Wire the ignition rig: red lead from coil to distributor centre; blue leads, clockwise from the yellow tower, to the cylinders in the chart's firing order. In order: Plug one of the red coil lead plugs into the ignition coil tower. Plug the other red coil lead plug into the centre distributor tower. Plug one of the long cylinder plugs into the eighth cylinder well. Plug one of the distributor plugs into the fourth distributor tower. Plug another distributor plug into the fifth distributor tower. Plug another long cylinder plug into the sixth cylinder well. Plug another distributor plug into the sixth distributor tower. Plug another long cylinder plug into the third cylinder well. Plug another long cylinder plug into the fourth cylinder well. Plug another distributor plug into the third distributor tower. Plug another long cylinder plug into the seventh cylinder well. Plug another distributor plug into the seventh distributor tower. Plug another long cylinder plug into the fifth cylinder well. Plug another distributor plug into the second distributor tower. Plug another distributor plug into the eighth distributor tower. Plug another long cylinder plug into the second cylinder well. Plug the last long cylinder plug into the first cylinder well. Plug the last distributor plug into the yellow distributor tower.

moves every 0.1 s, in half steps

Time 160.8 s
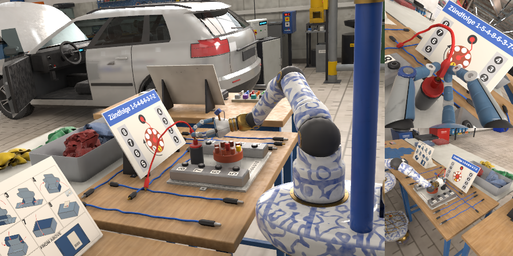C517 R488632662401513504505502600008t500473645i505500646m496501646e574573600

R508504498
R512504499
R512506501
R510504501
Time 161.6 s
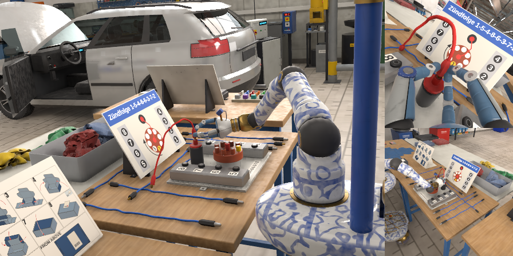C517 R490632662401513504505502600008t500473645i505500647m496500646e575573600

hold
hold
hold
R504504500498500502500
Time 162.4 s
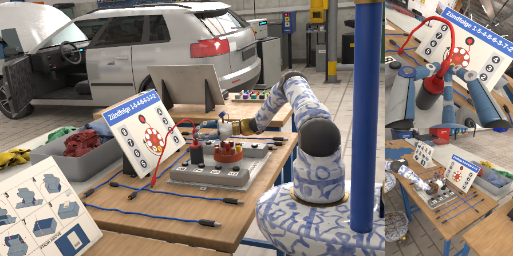C517 R491633662400505504504504600008t500473645i505500647m496500646e577578601

R502514502
R502516500
R504518500
R504522500
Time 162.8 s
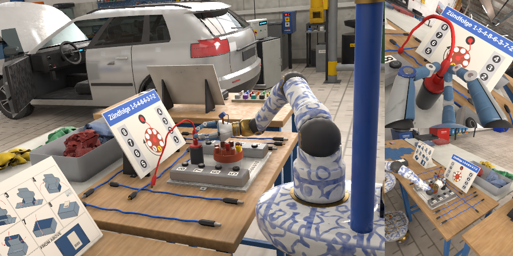C517 R491634662400506504504504600008t500473645i506500647m497500646e576579602

R502524502
R502526502
hold
R500502502500500502500
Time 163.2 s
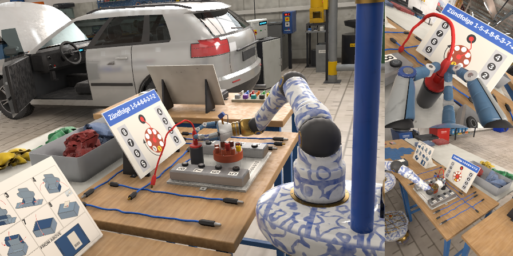C517 R491634662400508504505505600009t500473645i506500647m497500646e576578602

hold
hold
hold
hold
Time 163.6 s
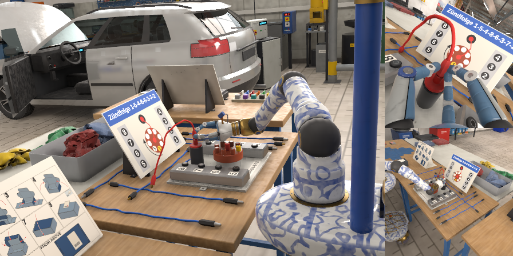C517 R490634662400508504505505600008t500473645i506500647m496500646e576578601

hold
hold
R504500500502500504500t500512496i481491488m518491488
Rt500499500i499500500m501500500
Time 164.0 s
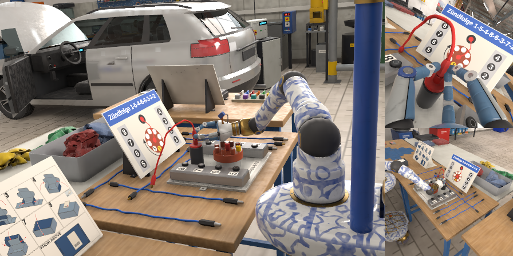C517 R491634662400507504505504600009t500473645i506500647m496501647e576578601

R504498500502500504500i501500500m499500500
R504496500t500499499i501500499m499500499
R512492499t500499500i501500499m499500499
R520486499502498500500t500498500i502501499m499501499
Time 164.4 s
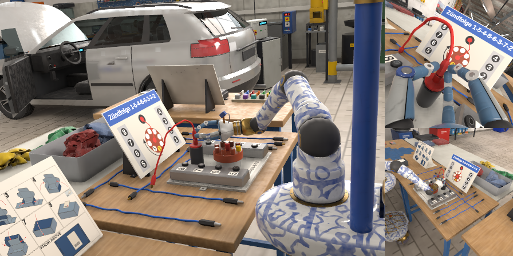C517 R493633662400506504505503600014t500471645i508501647m493501647e577577601

R530478500506496492500t500494501i507505499m494505499
R534472498511494479500t500495501i510508499m489508499
R530470498522488463500t500497501i512510500m486509500
R522470497533484448500t500500501
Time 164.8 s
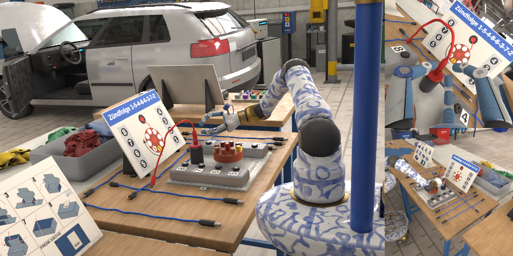C517 R499628661404527500498490600033t500466646i518509646m483509646e577567598

R516472499539482442500t500502501m494505501
R512472499541482440500t500504500
R508472498543482440500t500504500m499501500
R506470496545482442500t500504500
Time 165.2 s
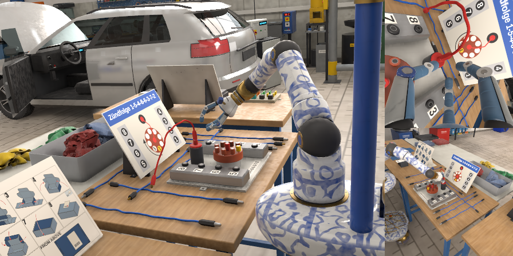C517 R503623661424564504475466591037t500469646i521512647m479512647e568550589

R502468494549480445500t500504500
R498468494551480447500t500505500
R494468494551478451500t500504500
R491468489551474455500
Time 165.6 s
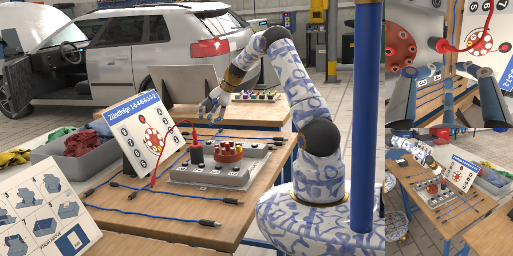C517 R503617661449583522446450568034t500475646i521512647m479512647e558537576

R477472475544462466500
R464484462531450480500
R461526480517458489500
R466564502504474494500
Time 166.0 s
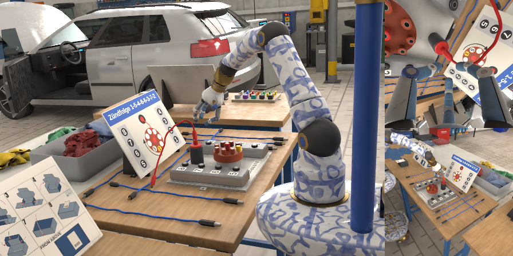C517 R497618656454585524423448538033t500475646i521512647m479512647e555533570

R473566511500488498500
R484542505
R494518500
hold
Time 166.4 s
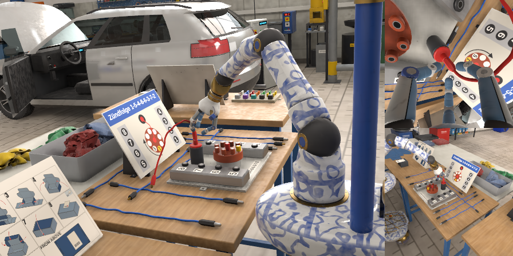C517 R493626657453586523422448535033t500475646i521512647m479512647e552539576

hold
hold
R498502502
R494506502
R488508503
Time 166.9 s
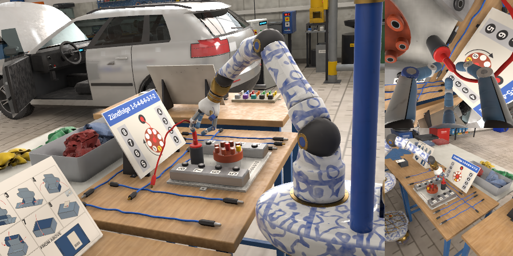C517 R493627657453586523422448535033t500475646i521512647m479512647e552539576

R484510503
R486516503
R490518503
R494512504
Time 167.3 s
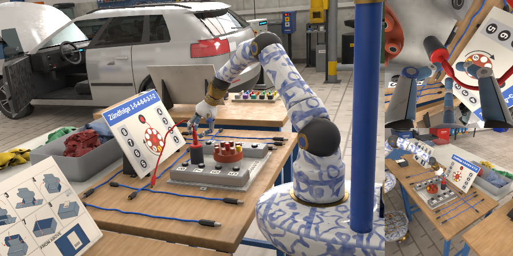C517 R490630658453586523422448535033t500475646i521512647m479512647e550541578

R496506504
R498502502
hold
hold
Rt500504500i495498500m504498500
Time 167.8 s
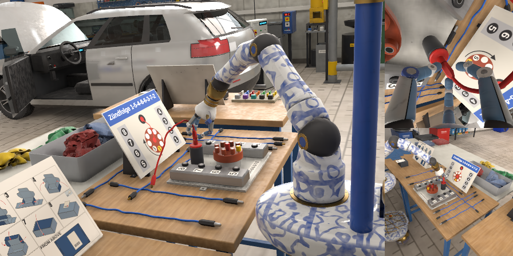C517 R489631659453585523422448535033t500475646i521512647m479512647e550542578

hold
Rt500504500m504498500
Rt500504500i495497500m504498500
Rt500504500i496497500m504498500
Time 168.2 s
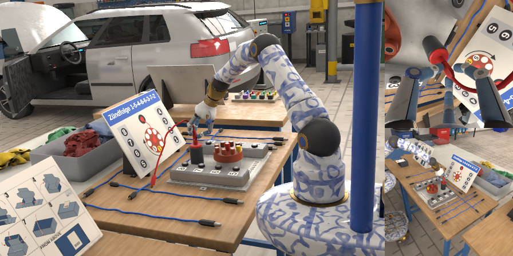C517 R489631659453585523422448535022t500480646i516509647m483510647e550542578

Rt500504500i496497500m504498500
Rt500499500m505497500
Rt500499500i500500499
Rt500502499i497498498m501499499
Rt500512495i485491492m513493492
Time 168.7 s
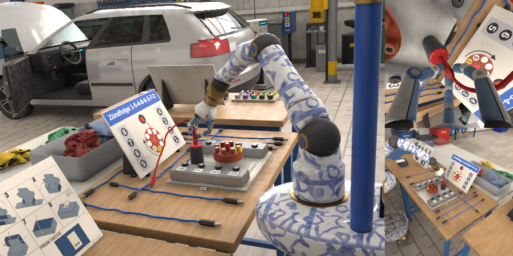C517 R489631659453585523422448535018t500481646i515509647m486508647e550542578

Rt500520491i476486485m522488485
Rt500519490i476486484m523487484
Rt500518491m522488485
hold
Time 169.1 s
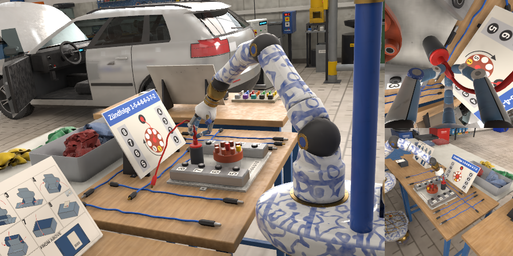C517 R489631659454586523422448535014t500484646i512507646m488506646e550542578

Rt500518490i476486483m523488484
Rt500521488i473485480m526486481
Rt500523486i471484477m528485478
R500500500t500524486i469483476m529484477
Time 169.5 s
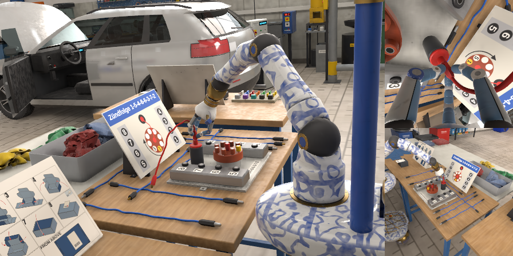C517 R489631659454586523422448535013t500484645i512507646m488506646e550542578

R500504502496500500500
R498508502494500498500
R498512502t500521488i472484479m527485480
R498516502t500522487i469482476m529483477
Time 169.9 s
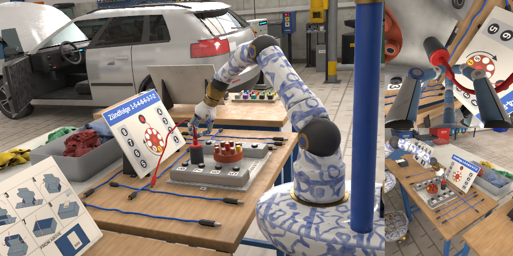C517 R490632659454587521422450537012t500485645i512508646m489508645e549543579

R498520502
R498520502
R498518500
hold
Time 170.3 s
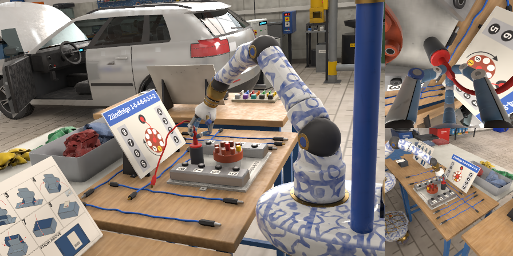C517 R490632659454586521422450537012t500486644i512508646m489508645e549544580

hold
R498512502t500511495i483490490m516490491
R498506502t500499500i499500500m501500500
R498502500i501500500m499500500
R498498500t500499500i500501500m499501500
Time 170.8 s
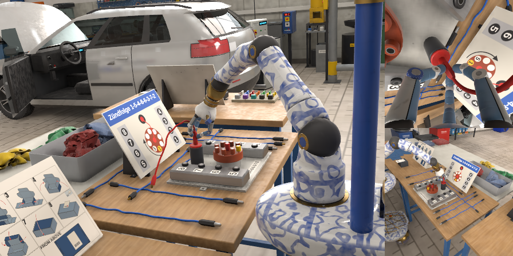C517 R490632659455587521422450537016t500484645i514509647m488509646e549544579

R502488498t500499499i501501499m498501499
R510478495t500498499i501501499
R521458487t500490500i509505499m490505500
R529440482500498500500t500488502i511505500m489505501
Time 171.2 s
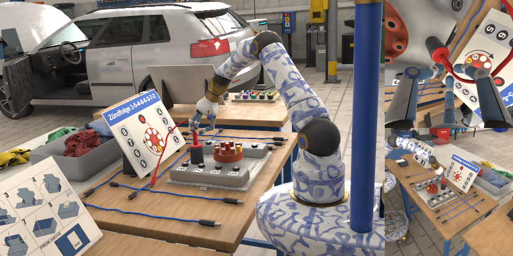C517 R493625657454587521422450537027t500478645i518512646m483511645e551540577

R527422475496484498500t500491502i509504501m490504501
R516414469492466496500
R486434459488448491500t500499501
R461460448485432485500
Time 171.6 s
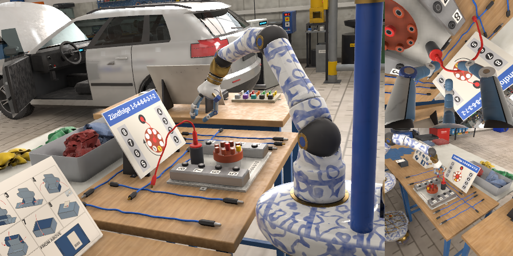C517 R493610649456590503412456515041t500472646i525514647m476514646e554536574

R449484437485426483500t500499500
R458498428487426481500
R471508412489424479500
R481516405491424477500
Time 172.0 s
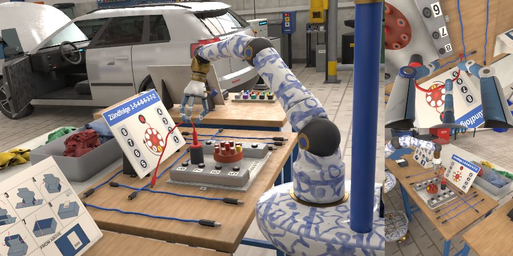C517 R486610632476594475411469468042t500471646i525514647m475514646e545545579

R485518409495426478500
R488516417497426476500
R488514425501426476500
R486512435503426476500
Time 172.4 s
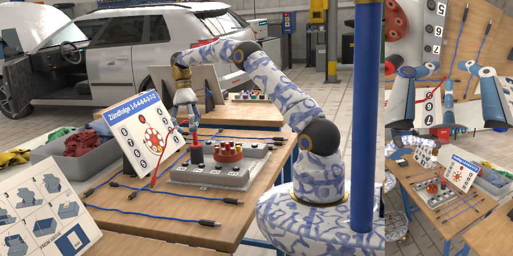C517 R484613615508595471436482425042t500471646i525514647m475514646e535546574

R481510447507426476500
R474510459511426479500
R466510468513426479500
R459510474517426481500
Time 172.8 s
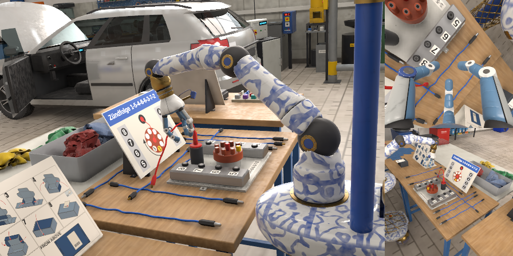C517 R479615607535593491484496401042t500471646i525514647m475514646e524548567

R447514483519426485500
R437516489521426487500
R424520498523426491500
R418526502522428493500
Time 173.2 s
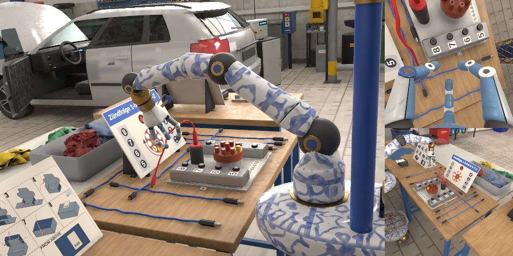C517 R467618607539589521532508406042t500471646i525514647m475514646e514551558

R430538500524428497500
R448550499524428501500
R470560496524428503500
R486572497524428507500
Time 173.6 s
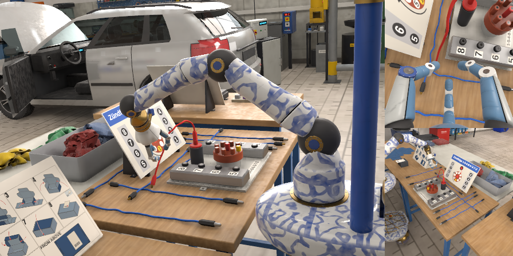C517 R454630608517581556579523443042t500471646i525514647m475514646e513548551

R492582500521428511500
R494590506519432511500
R493592512512450509500
R493586518504470506500
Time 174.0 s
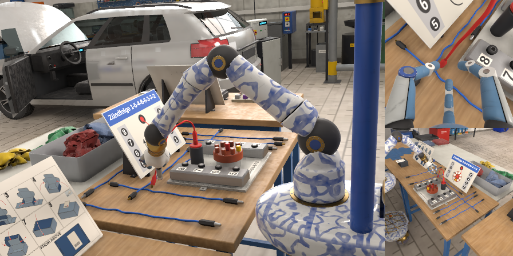C517 R451646609488574566593531482042t500471646i525514647m475514646e514545548

R495566518502486504500
R497544516
R499520510
hold
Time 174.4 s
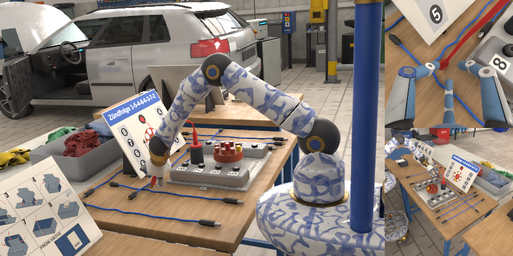C517 R450656612483573566594533488042t500471646i525514647m475514646e510550549

hold
R500500500
Rt500493500i492495500m508495501
Ri493496501m507496501
Ri493496501m507496501
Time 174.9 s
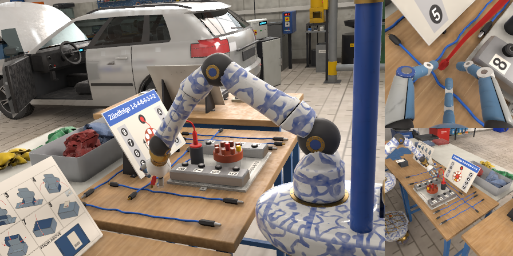C517 R450656613483573566594533488038t500466646i520512647m480512647e510550549

Rt500498500i491495499m509495499
Ri493496499m507496499
hold
hold
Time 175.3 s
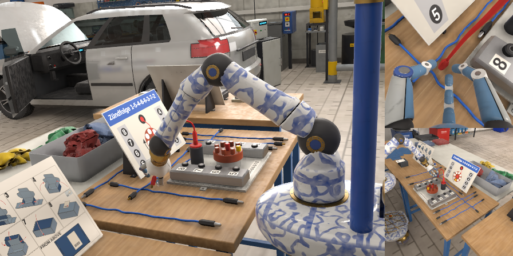C517 R450656612483573566594533488027t500464646i513507647m488507647e510550549

hold
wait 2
R500502502
R500506504
R500512508
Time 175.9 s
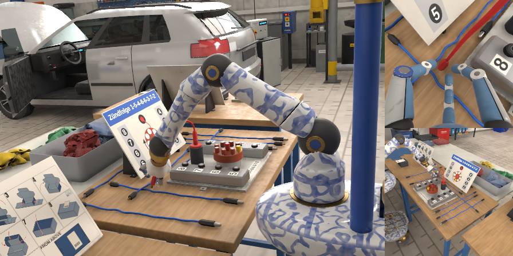C517 R450657613483573566594533488026t500464646i512507647m488507646e510551550

R499516512
R497514514
R497512512
R500510508
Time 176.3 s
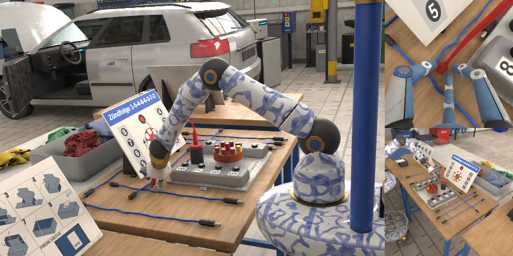C517 R449660616483573566594533487026t500464646i512507647m488507646e508554551

R500504506
hold
R500500500
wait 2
Rt500502500i498499500m502499500
Rt500504500i496497500m504498500
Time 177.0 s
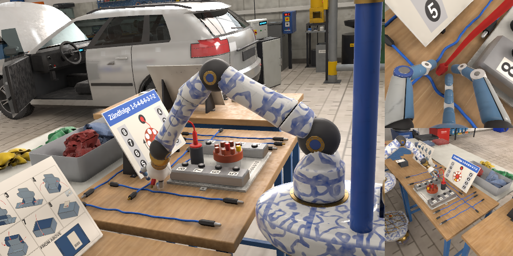C517 R449661616483573566594533488026t500464646i512507647m489507646e508554551

Rt500504500i496497500
Rt500504500i495497500m504497500
Rt500504500i495497500m504497500
Rt500504500i495498500m504497500
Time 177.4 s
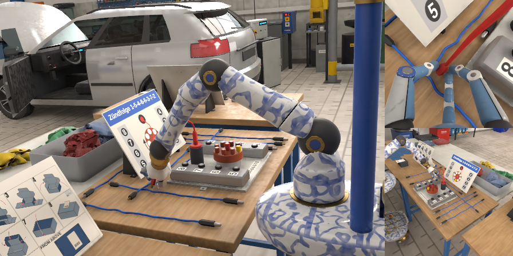C517 R449661616483573566594533488017t500469646i507504647m492504647e508554551

Rt500504500
Rt500504500i497499499m504499499
Rt500503499i493496496m507497496
Rt500512495i482490487m518491488
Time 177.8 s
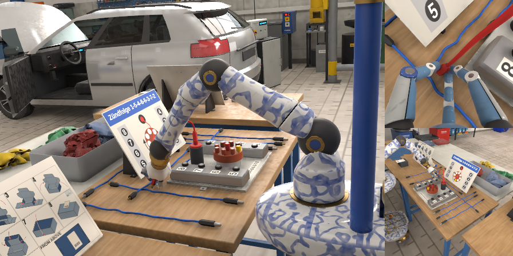C517 R449661616483573566594533488012t500472647i506503648m493503648e508554551

Rt500520490i473485477m527485478
Rt500523489i470484474m529484475
hold
hold
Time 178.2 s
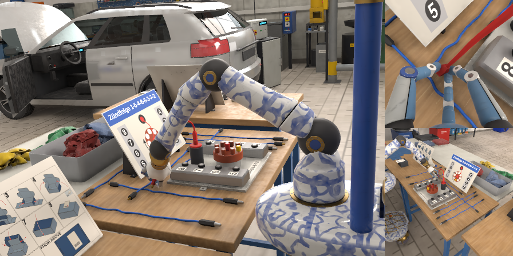C517 R449661616483573566594533488008t500474645i504501646m494501646e508554551

R500490500
R500478500
R504460500
R506444500502500498500
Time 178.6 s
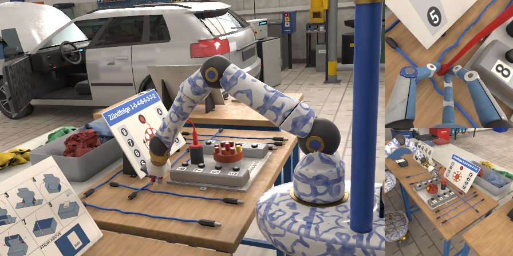C517 R449658616483573566594533488008t500474645i504501646m494501646e510551551

R510422503504500496500
R514406503506500492500
R520392505509500490500
R528388508511498487500
